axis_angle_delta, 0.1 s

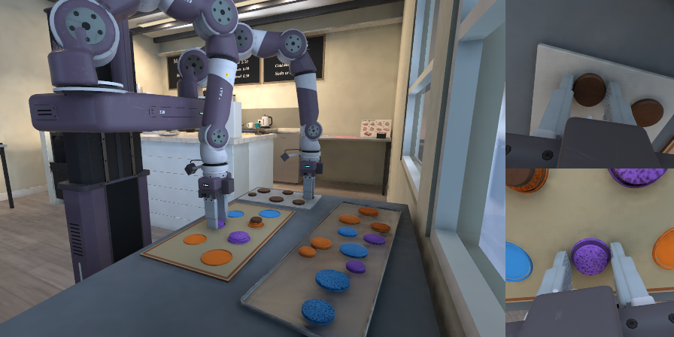R 221 10 21, 1 1 -100, 0 -100 -1, 44. L 407 335 23, 0 0 -100, 0 -100 0, 35. Base. Camera 556 -580 285, -36 91 -18, 93 37 0

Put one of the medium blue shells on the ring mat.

right position: 0.2 -0.2 2.3
left position: 0.0 -0.3 2.2; rotation: -0.25 -0.94 0.25 0.1; gripper: 3.4
base: 0.0 0.0 0.0
